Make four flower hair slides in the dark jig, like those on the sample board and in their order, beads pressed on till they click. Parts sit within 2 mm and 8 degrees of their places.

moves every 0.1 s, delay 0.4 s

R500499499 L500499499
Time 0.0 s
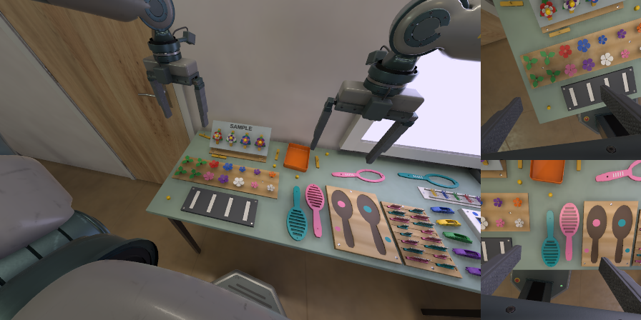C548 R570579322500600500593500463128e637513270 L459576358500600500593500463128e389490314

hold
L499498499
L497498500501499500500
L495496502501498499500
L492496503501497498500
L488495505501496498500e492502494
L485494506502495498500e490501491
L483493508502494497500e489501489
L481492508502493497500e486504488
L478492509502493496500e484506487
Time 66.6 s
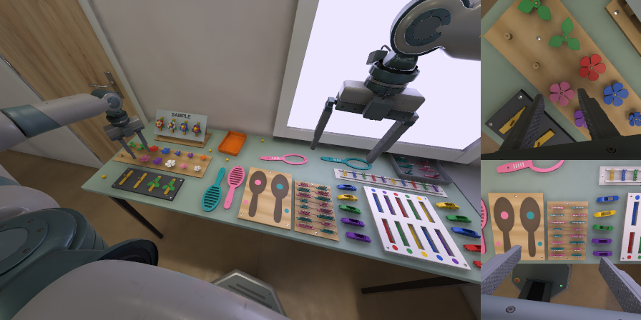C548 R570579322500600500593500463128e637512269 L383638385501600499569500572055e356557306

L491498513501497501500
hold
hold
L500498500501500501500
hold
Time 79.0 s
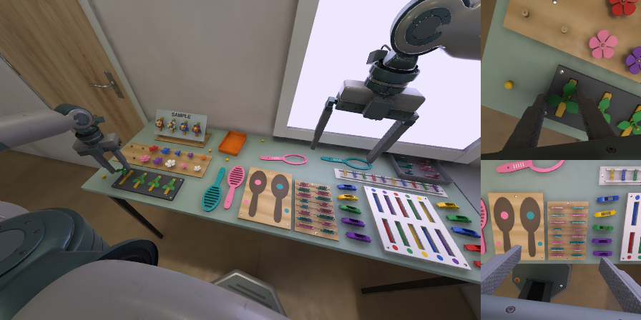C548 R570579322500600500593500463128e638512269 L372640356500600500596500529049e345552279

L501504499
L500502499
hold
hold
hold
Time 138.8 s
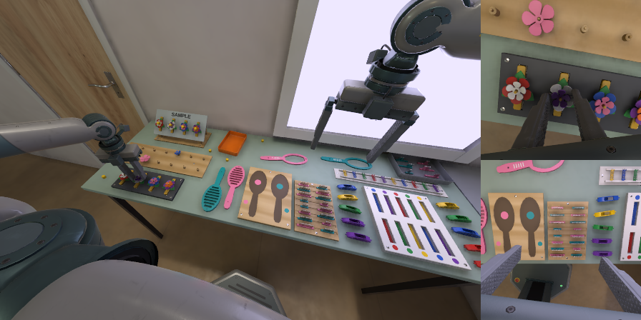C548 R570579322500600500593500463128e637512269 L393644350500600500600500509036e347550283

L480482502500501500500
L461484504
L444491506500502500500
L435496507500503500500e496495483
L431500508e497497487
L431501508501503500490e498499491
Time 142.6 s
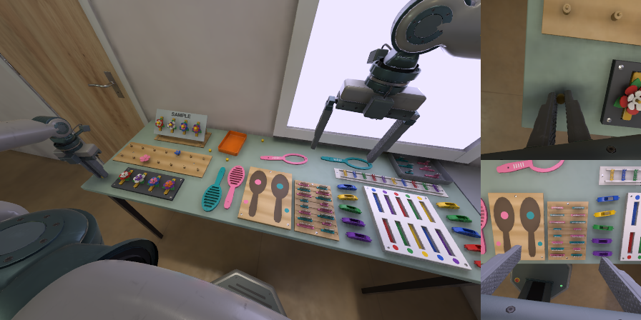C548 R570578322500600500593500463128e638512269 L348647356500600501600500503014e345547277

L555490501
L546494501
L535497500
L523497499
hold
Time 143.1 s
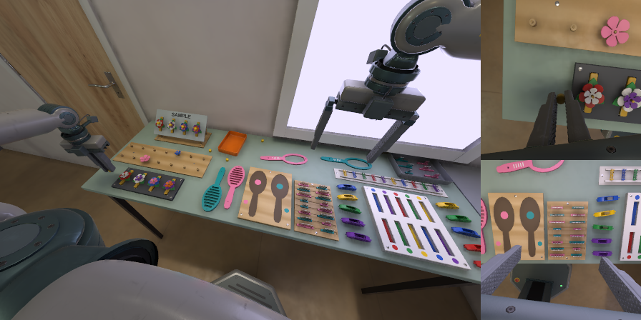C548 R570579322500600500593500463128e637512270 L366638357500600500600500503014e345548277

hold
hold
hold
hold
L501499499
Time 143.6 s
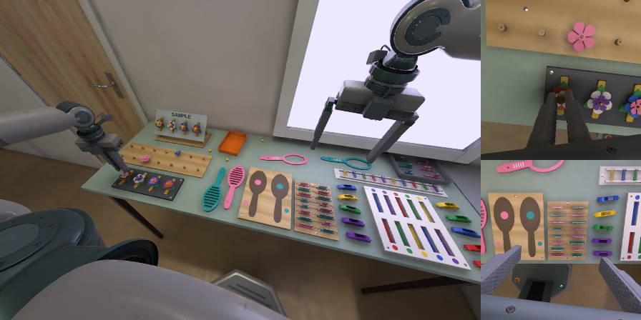C548 R570579322500600500593500463128e637512269 L375638357500600500600500503014e345549280

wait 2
L501503493
L501507488
L501509488
L500508492
L500507497
L500506499
L501504499
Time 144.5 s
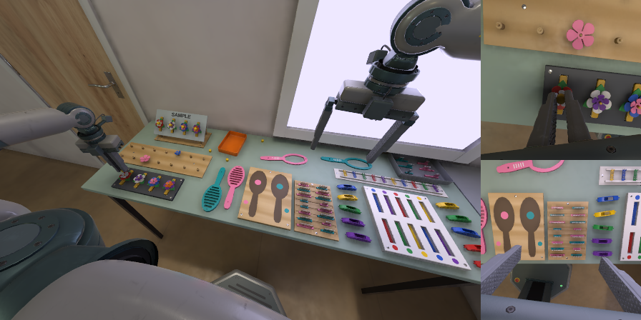C548 R570579322500600500593500463128e637512269 L375639355500600500600500503014e345548278

hold
hold
hold
L500502499
L500506499
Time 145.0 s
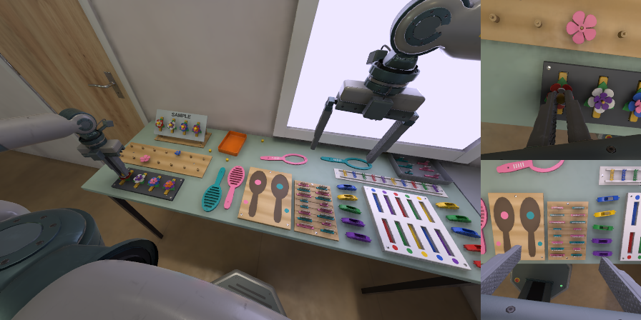C548 R570579322500600500593500463128e638512269 L375642354500600500600500503014e345548279

L500508499
L500510499
hold
hold
hold
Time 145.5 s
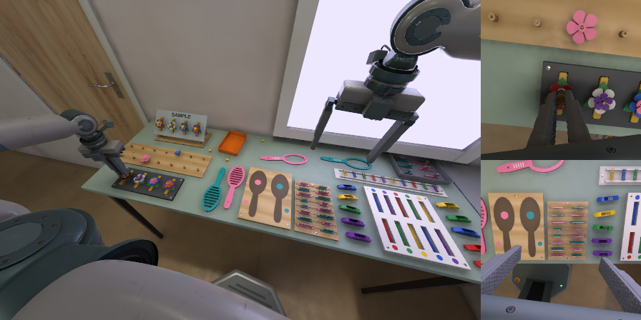C548 R570579322500600500593500463128e637512270 L375643354500600500600500503014e345548279

L500512498
L500513498500500500500
L500513498
hold
hold
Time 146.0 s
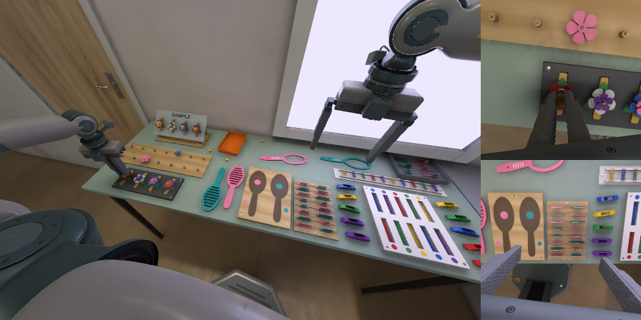C548 R570579322500600500593500463128e637513271 L375643355500600500600500503014e345549280

hold
L500508498
L500504498
L500501498
L500498498
hold
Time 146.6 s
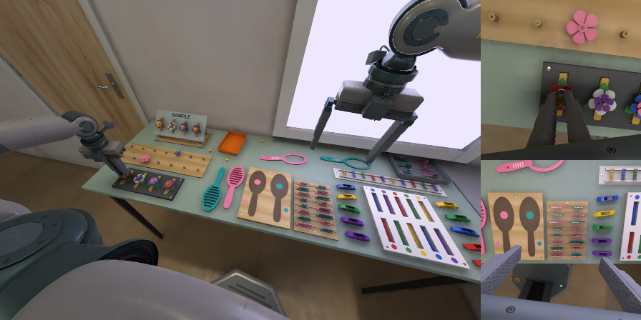C548 R570579322500600500593500463128e637513271 L375644355500600501600500503014e345549280

L501498498500500500510
L501498498500500500509
hold
hold
L500497499
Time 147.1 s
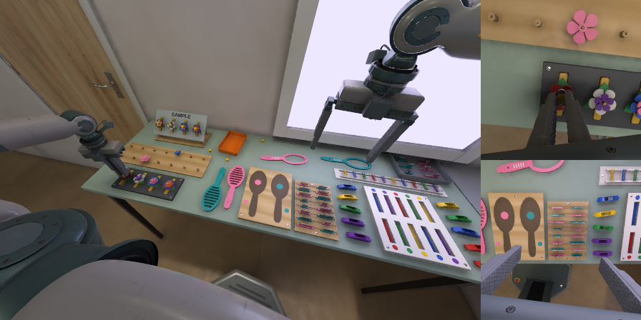C548 R570579322500600500593500463128e637512270 L375643354500600500600500503022e345548279

L500491500
L503484501
L516479507500501501500
L531477514500502501500
L547480522500503500500
L555485527500504500500
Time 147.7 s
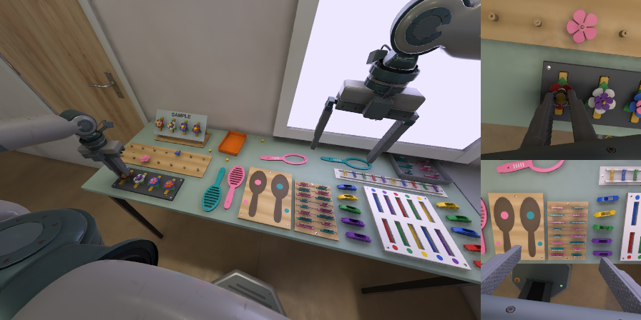C548 R570579322500600500593500463128e637512269 L375643354500600500600500503023e345548279

L560489529500505500500
L561493530500505500503
L562495529500506500500
L562496530500506500500
L562497530500506500500e532516554
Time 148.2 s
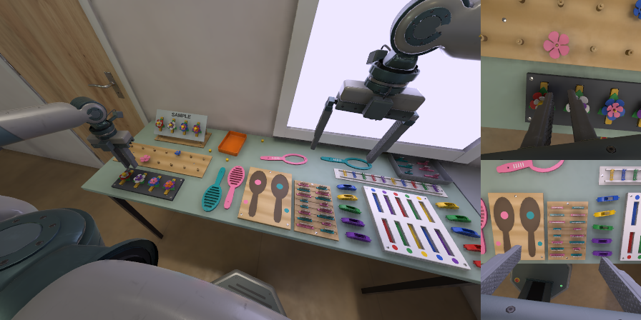C548 R570579322500600500593500463128e637512270 L390634362500600500600500499023e349552291

L562498530501506500500e536512554
L562499530501506500500e539511552
L562500530501506500500
L562503529500506500500
L561506529500506500500
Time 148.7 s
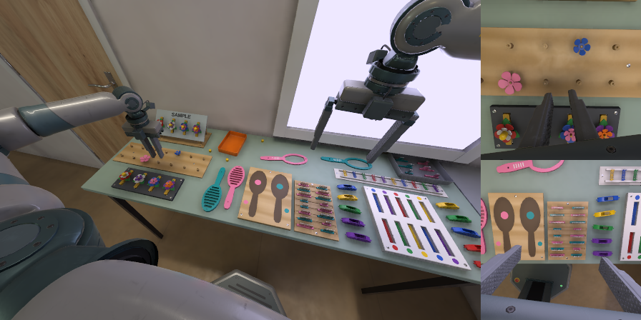C548 R570579322500600500593500463128e637512269 L413633373500600499600500492026e358558309

L561509529501506500500
L559510529501505499500
L555511526501504499500
L547511522501503500500
L537510516
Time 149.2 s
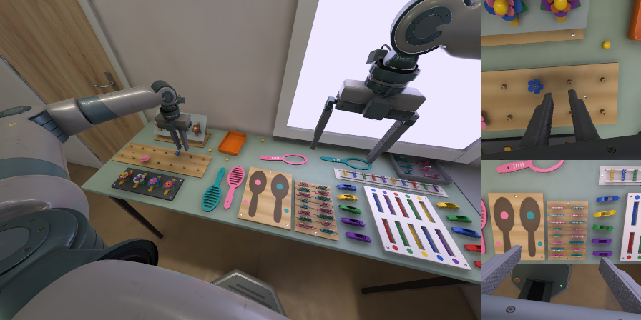C548 R570579322500600500593500463128e637512269 L438634386500600499599500483026e375563329

L526507511501502500500
L514503506
hold
L502499500
hold
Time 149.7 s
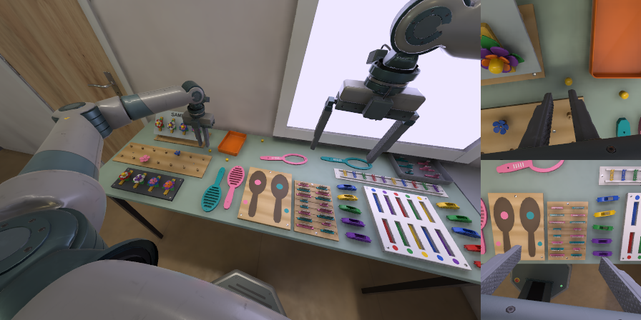C548 R570579322500600500593500463128e637512269 L461639397500600500597500478026e396569343

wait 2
L501507499
L500515499e503504501
L500522499
L500523499
L501519499
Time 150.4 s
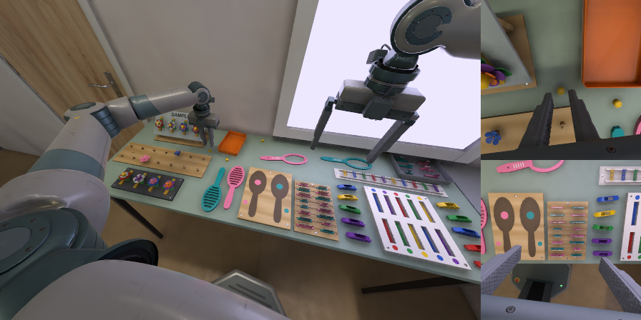C548 R570579322500600500593500463128e637512269 L463640398500600500597500477026e397569344

L501514499
L501508499
hold
L500500499
hold
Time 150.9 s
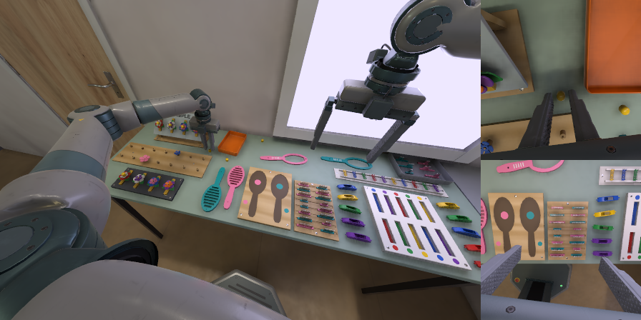C548 R570578322500600500593500463128e637512269 L463648398500600500597500477026e398572344

L500498499500500500474
hold
hold
hold
L500495499
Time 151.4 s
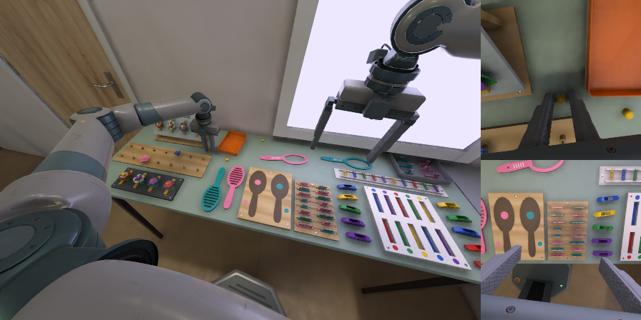C548 R570578322500600500593500463128e637512269 L463650398500600500597500477024e398573344

L500488499
L495479495
L485470489
L472469480
L459475471
L450484465
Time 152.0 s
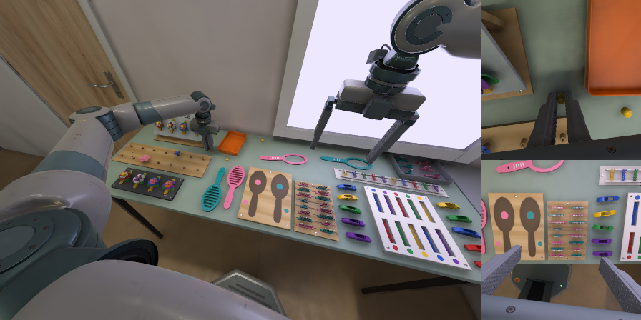C548 R570578322500600500593500463128e637512269 L463648398500600500597500477014e398572344

L446491463
L444495462
L445497462
L445498462
L445498462
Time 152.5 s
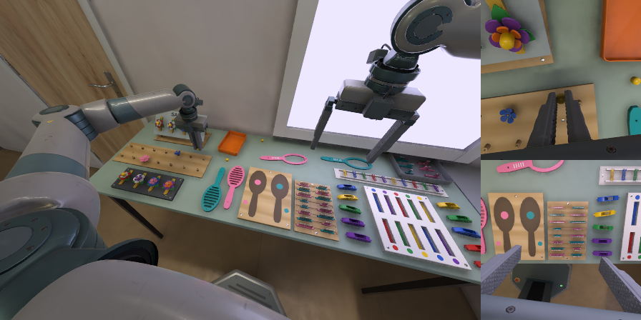C548 R570578322500600500593500463128e637512269 L447638388500600501597500477014e380566333

L444498462
L444498462
L444497462
L445497462
L448497464
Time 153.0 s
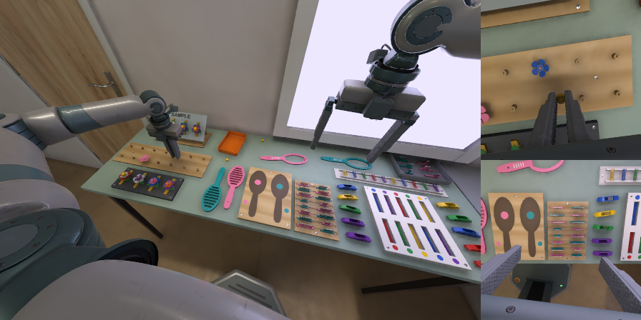C548 R570578322500600500593500463128e637512269 L426638374500600500597500477014e365562318

L453498468
L462498474
L472499480
L483498487e493497483
L491499492
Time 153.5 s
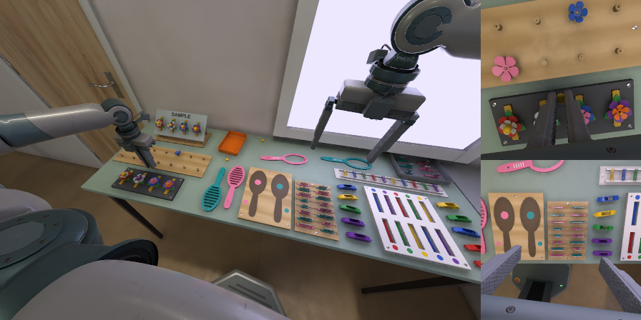C548 R570578322500600500593500463128e637512269 L401637358500600500597500477014e350553292

hold
L499499498
hold
hold
hold
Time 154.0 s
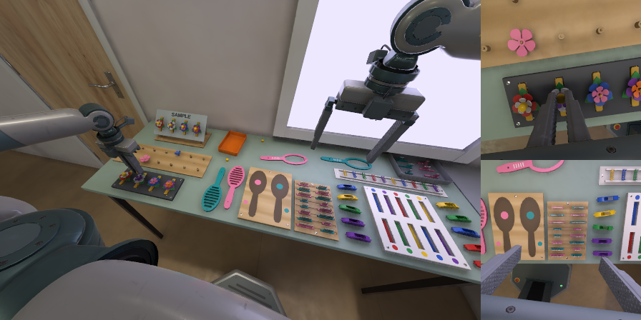C548 R570579322500600500593500463128e637512270 L393638353500600500597500477014e347550284

hold
L499502493
L498506488
L498509487
L499509491
L500508496
L500507499
hold
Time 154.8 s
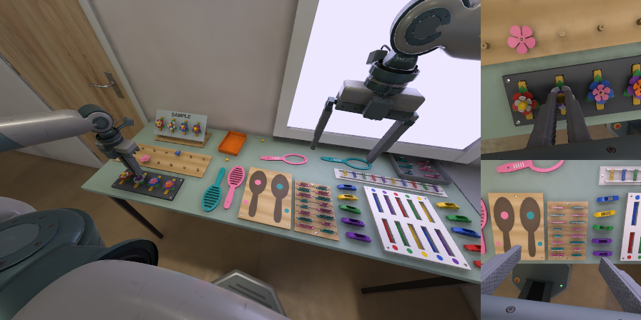C548 R570579322500600500593500463128e637512269 L393639351500600500597500477014e346550282

L501502499
hold
hold
hold
L501501499
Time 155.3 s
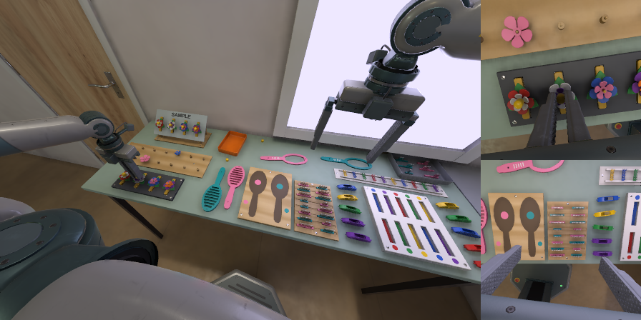C548 R570579322500600500593500463128e637512269 L392642350500600500597500477014e346550283

L501504499
L500506499
L500509499
L500511499
L500513499
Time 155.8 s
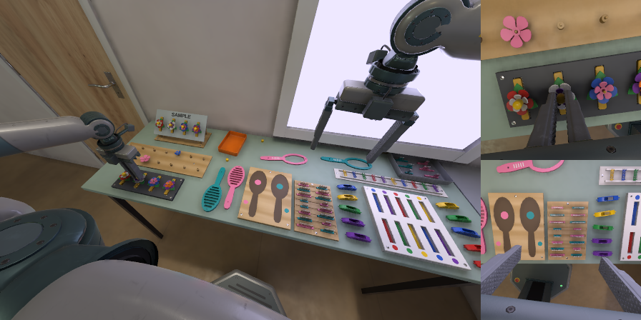C548 R570579322500600500593500463128e637512270 L393643350500600500597500477014e346550283

hold
hold
hold
hold
L500508498
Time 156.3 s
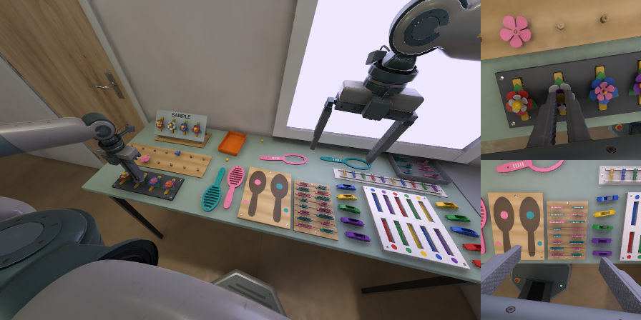C548 R570579322500600500593500463128e637513271 L392644351500600501597500477014e346550284

L500504498
L500501498
L500498499
hold
L500498499500500500510
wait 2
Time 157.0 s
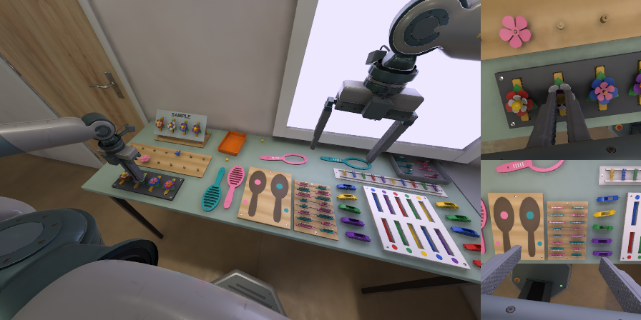C548 R570579322500600500593500463128e637512270 L392643350500600500597500477014e346550283

hold
L501497499
L501491499
L504484500
L517478504
L533477510
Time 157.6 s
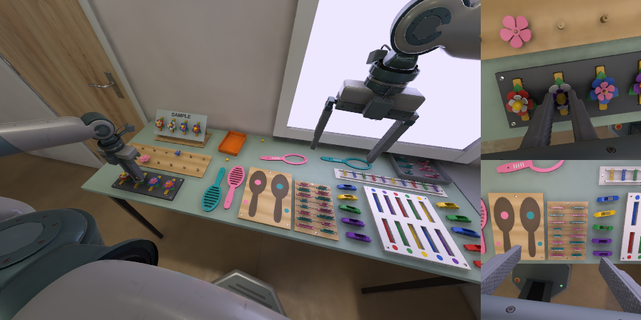C548 R570579322500600500593500463128e637512269 L393643350500600500597500477024e346550283

L549480516
L559485519
L564489521
L565492521500500500503
L565495521
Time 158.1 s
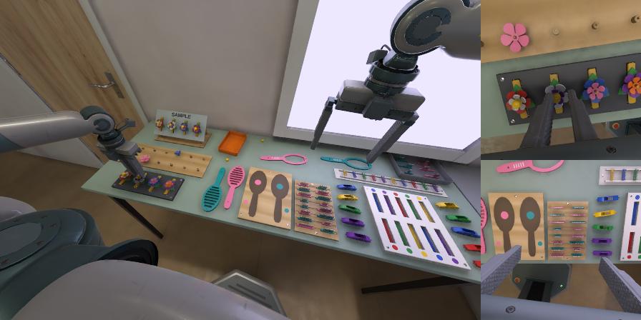C548 R570579322500600500593500463128e638512270 L399637352500600500597500477024e348551288

L566496521
L566498521e541516557
L567498521
L566499521
L566500521
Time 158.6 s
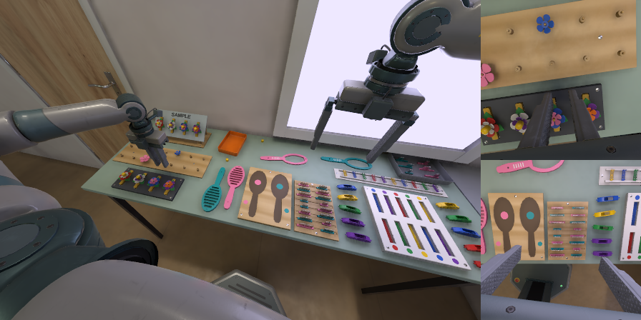C548 R570579322500600500593500463128e637512269 L425633361500600500597500477027e360559311

L565503521
L566505521
L565508521
L564511521e557511536
L559512519
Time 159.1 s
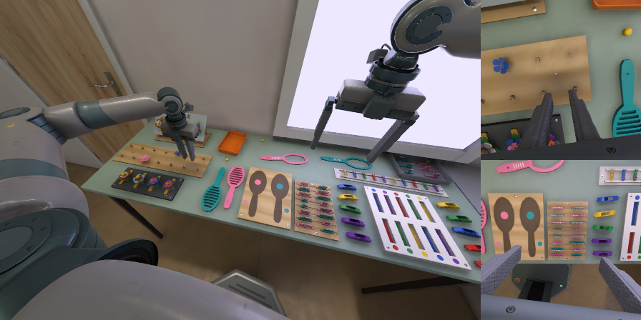C548 R570578322500600500593500463128e637512269 L449633369500600500597500477027e375564328

L551512516
L539510512
L527507508
L515503504
L507501501
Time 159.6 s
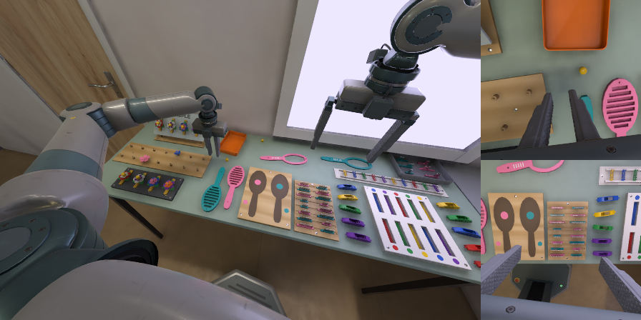C548 R570578322500600500593500463128e637512269 L478637379500600499597500477027e401570346

hold
hold
hold
L500506499
L500514499
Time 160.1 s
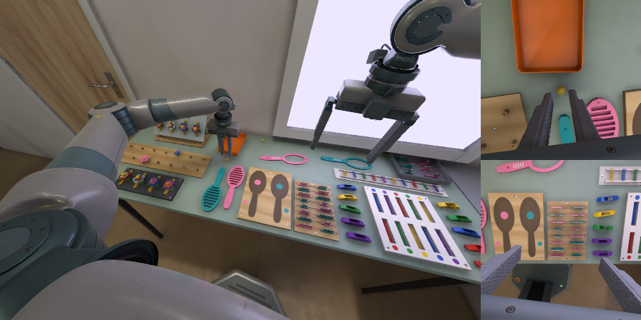C548 R570578322500600500593500463128e637512269 L487640382500600500597500477027e408571349

L500522499
L500524499
L500520498
L500515498
L500508499
hold
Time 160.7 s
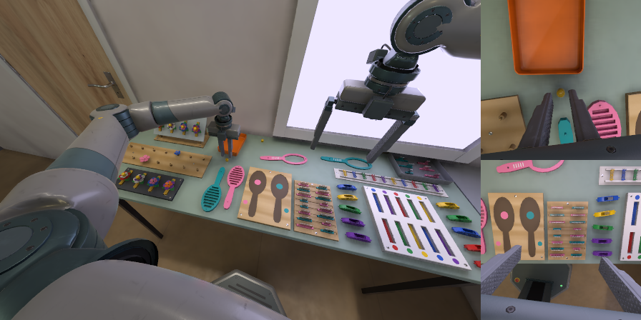C548 R570578322500600500593500463128e637512269 L487645382500600500597500477027e408574349

hold
hold
L500499499500499500473
hold
hold
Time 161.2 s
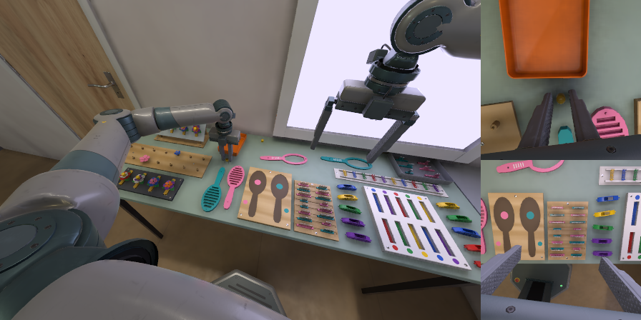C548 R570578322500600500593500463128e637512269 L487650382500600500597500477027e408576348

hold
L500494499
L500486498
L493476494
L481468486
L465469477
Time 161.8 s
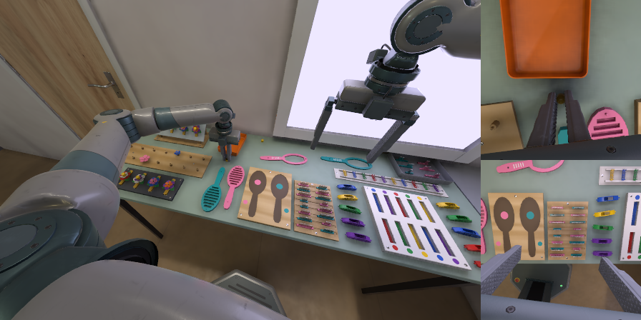C548 R570578322500600500593500463128e637512269 L487650382500600500597500477014e408576348

L451476468e453484478
L443486462e445486470
L440493460e442487464
L439496459
L439498459
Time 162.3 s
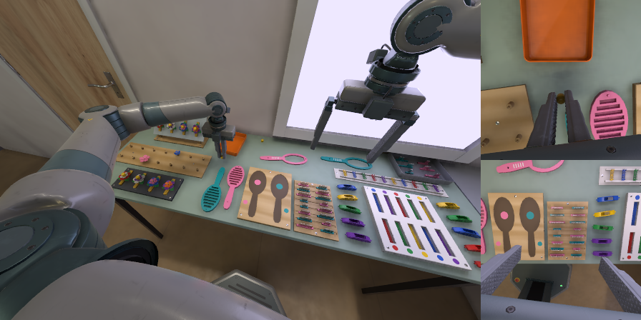C548 R570578322500600500593500463128e637512269 L477640376500600501597500477014e398571344

L439498459
L439498459
L442498460
L446497463
L456497469
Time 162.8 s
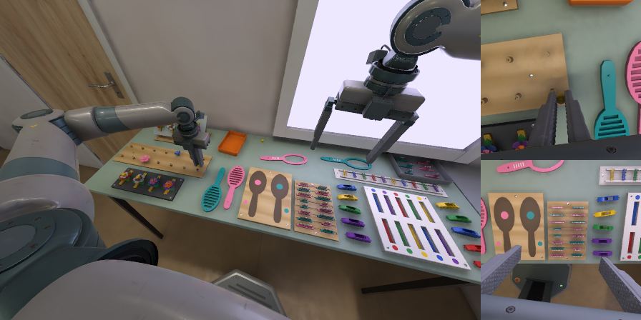C548 R570579322500600500593500463128e637512269 L452638360501600501597500477014e373566327

L467498477
L479498486
L490499492
L496499497
hold
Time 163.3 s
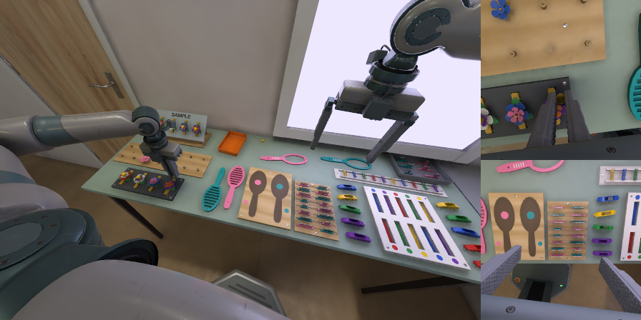C548 R570579322500600500593500463128e637512270 L431638347501600500597499477014e357559307

hold
hold
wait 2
L500502493
L498506488
L498509487
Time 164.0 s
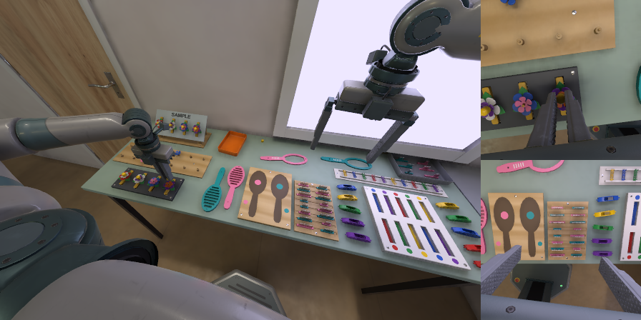C548 R570579322500600500593500463128e637512269 L428638345500600500597500477014e355558303

L499510491
L500509496
L500507499
hold
L500501499
hold
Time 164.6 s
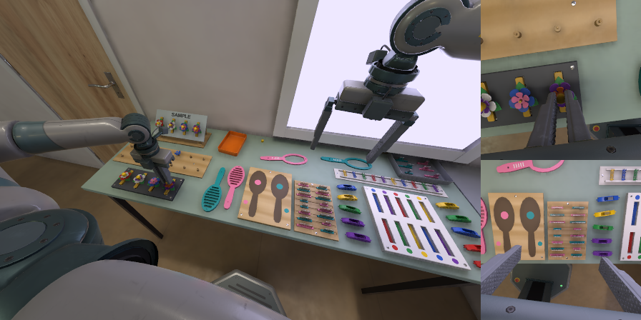C548 R570579322500600500593500463128e637512270 L428640342500600500597500477014e354557302

hold
L501502499
L501505499
L501507499
L500509499
L500511499
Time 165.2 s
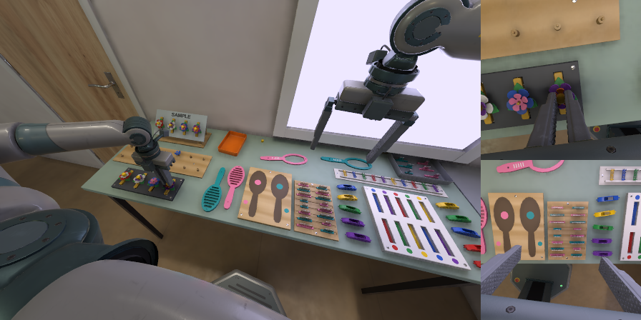C548 R570579322500600500593500463128e637512270 L428642342500600500597500477014e354558302

L500512499
L500513499
hold
hold
hold
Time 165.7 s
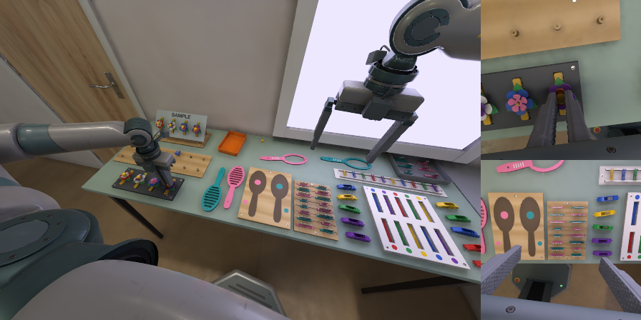C548 R570579322500600500593500463128e637512270 L427643342500600500597500477014e354558303

L500507498
L500503498
L500500498
L500498498
L500497498
L500497499500500500510
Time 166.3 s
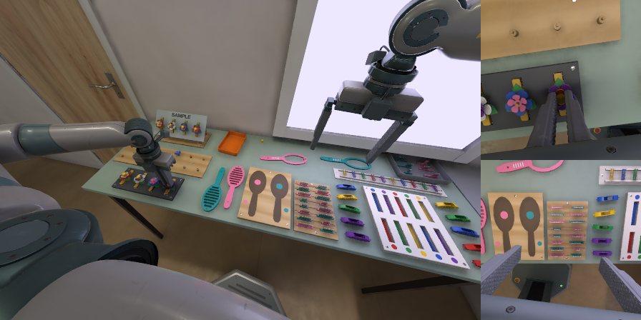C548 R570579322500600500593500463128e637513270 L427644342500600500597500477014e354558303

hold
L501498499
hold
L501498499
L501491499
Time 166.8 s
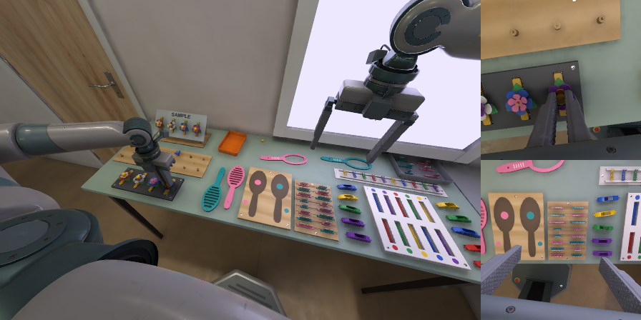C548 R570579322500600500593500463128e637512269 L428643342500600500597500477024e354558302

L504483501
L517478511501501500500
L532478522501502500500
L547482533501503500500e534515552
L555487538501503500500e543515559
L559490541501504500500
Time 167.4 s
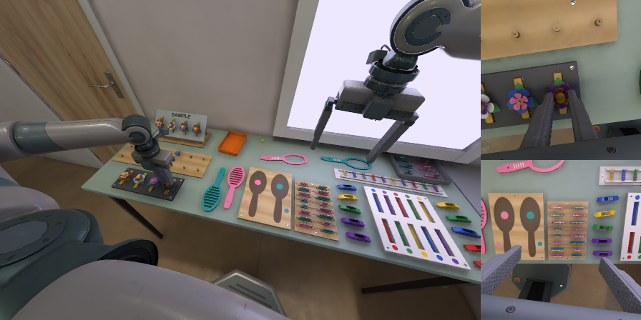C548 R570579322500600500593500463128e637512269 L428640342500600500597500477024e354558302

L560492541502504500503
L559494540502504500500
L560495540502504500500
L560497541502505499500
L560497542502505499500
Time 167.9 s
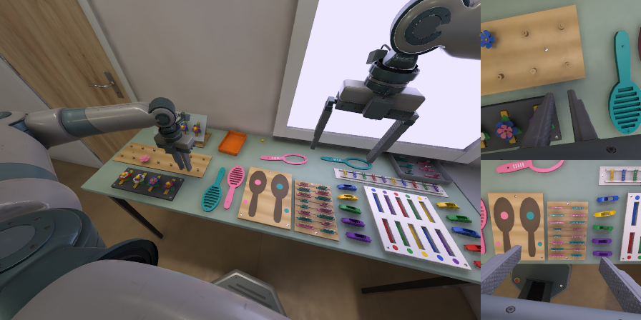C548 R570579322500600500593500463128e637512269 L450633358500600501596500473027e371564325

L560498542503505499500e558505536
L560498541503505499500e560504533
L560499541503505499500e562502530
L560499541503505499500e564502527
L559501541503505499500
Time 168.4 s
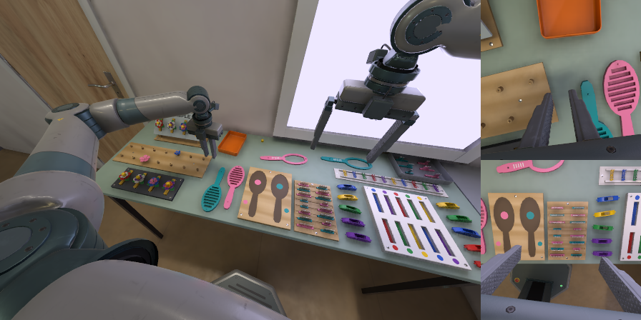C548 R570578322500600500593500463128e637512269 L475632375501600503594500466027e395568343

L559502542503505499500
L559504542503505499500
L559506542502504499500
L558509541502504499500
L557512540502504499500
